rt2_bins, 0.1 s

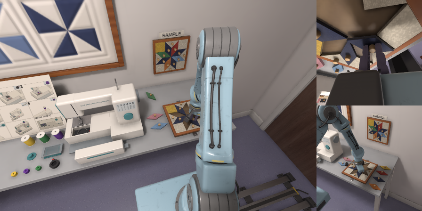R 462 -164 40, 1 0 -100, -64 -77 -1, 13. Camera 16 164 717, 65 -18 -74, -27 -96 0

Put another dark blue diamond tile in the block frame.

0 127 128 126 128 128 128 220
